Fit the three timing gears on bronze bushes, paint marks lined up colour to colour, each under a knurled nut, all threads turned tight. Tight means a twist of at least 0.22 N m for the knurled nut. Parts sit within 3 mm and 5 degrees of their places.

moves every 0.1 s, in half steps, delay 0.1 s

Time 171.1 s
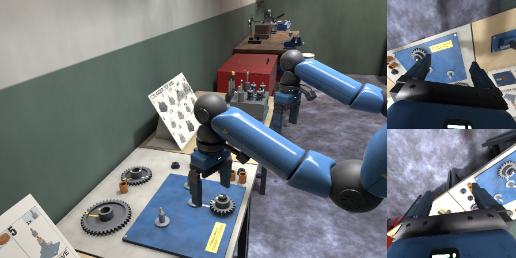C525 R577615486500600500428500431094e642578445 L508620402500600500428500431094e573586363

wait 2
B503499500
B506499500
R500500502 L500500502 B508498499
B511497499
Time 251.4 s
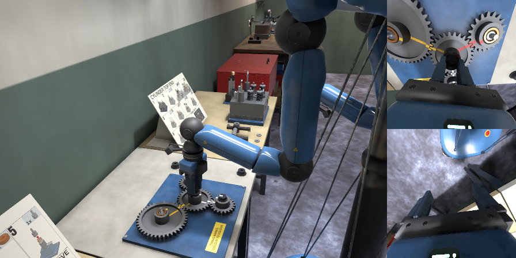C525 R615650532500600500424500435094e667608473 L495657455500600500562500579029e568615427

L500500502500616498500
L502500502500618498500
L502500502500618500500
L502500502500618498500
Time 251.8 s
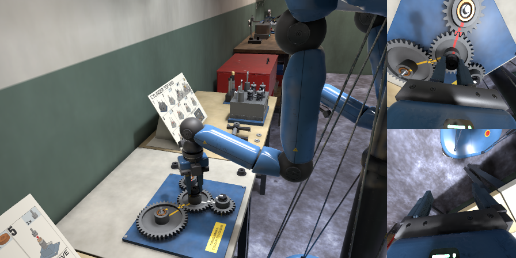C525 R615650532500600500424500435094e667608473 L495657455500600499599500513029e568615427

L502500502500616498500
L502500502502618498500
L502500502500618498500
L502500500500618500500
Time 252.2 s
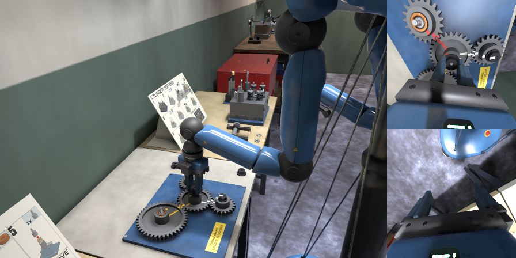C525 R615650532500600500424500435094e667608473 L495657455500600500564500423029e568615427

L502500500500618498500
L502500500500616498500
L502500502500616498500
L502500500500618500500
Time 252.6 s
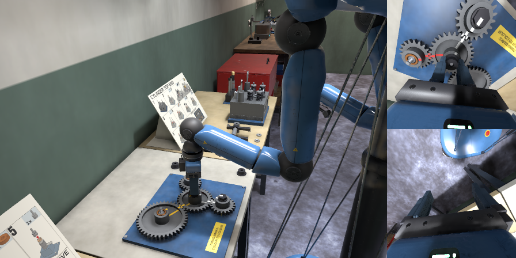C525 R615650532500600500424500435094e667608473 L495657455500600500491500400029e568615427

L502500500500618500500
L502500500500616498500
L502500500500616498500
L502500500500618500500
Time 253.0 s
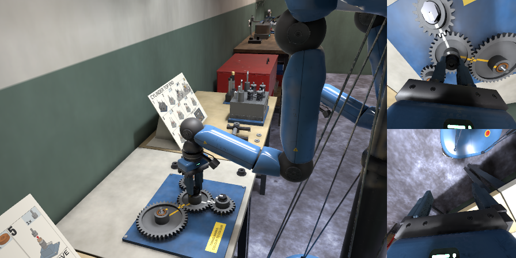C525 R615650532500600500424500435094e667608473 L495657455500600500416500445029e568615427

L502500500500618500500
L502500500500616498500
L502500500500616498500
L502500500500618500500
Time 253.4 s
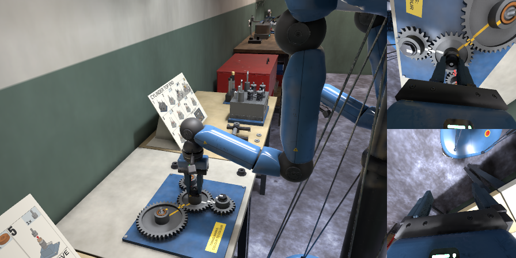C525 R615650532500600500424500435094e667608473 L495657455500600500409500542029e568615427

L502500500500618500500
L502500500500616498500
L502500500500616498500
L500500500500608500511
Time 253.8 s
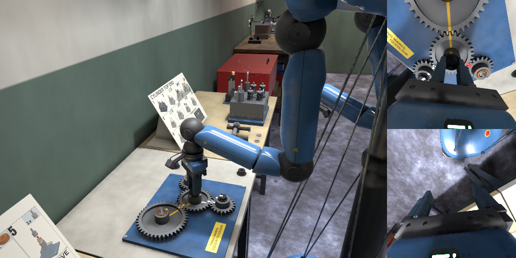C525 R615650532500600500424500435094e667608473 L495657455500600500466500594029e568615427

L500500500500568500500
hold
hold
L500500500500492500500
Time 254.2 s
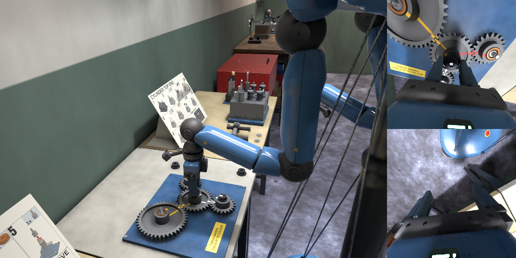C525 R615650532500600500424500435094e667608473 L495658455500600500518500598040e568615427

L500500500500450500500
L500500500500406500500
L500500500500386500500
L500498500500384500500
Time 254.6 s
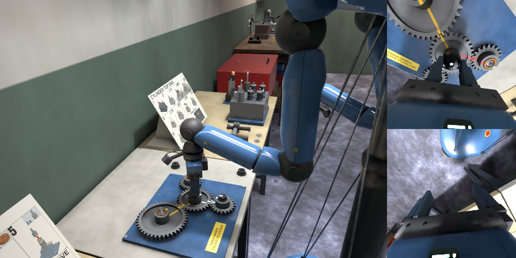C525 R615650532500600500424500435094e667608473 L495658455500600500481500598040e568615427

L500498500500384500500
L500500500500382500500
L500500500500382500500
L500500500500384500500
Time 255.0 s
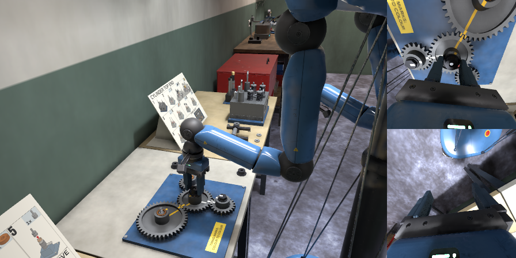C525 R615650532500600500424500435094e667608473 L495658455500600500411500545040e568615427

L500500500500384500500
L500500500500384500500
L500500500500384500500
L500500500500382500500
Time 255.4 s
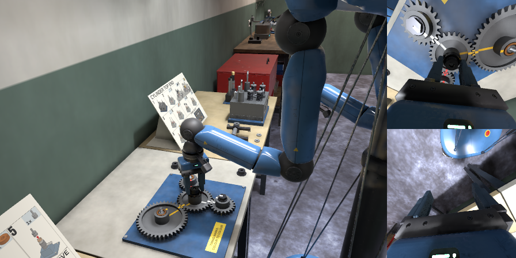C525 R615650532500600500424500435094e667608473 L495658455500600500409500459040e568615427

L502500500500382500500
L502498500500384500500
L500498500500384500500
L498500500500384500500
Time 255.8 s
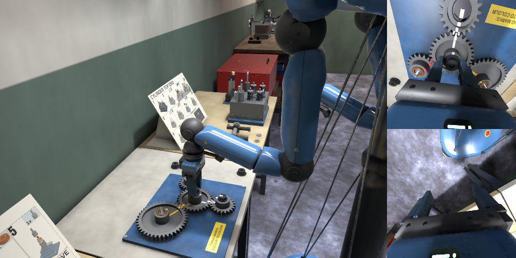C525 R615650532500600500424500435094e667608473 L496658455500600500476500403040e569615427

L500500500500384500500
L500500500500384500500
L500500500500384500500
L500500500500382500500
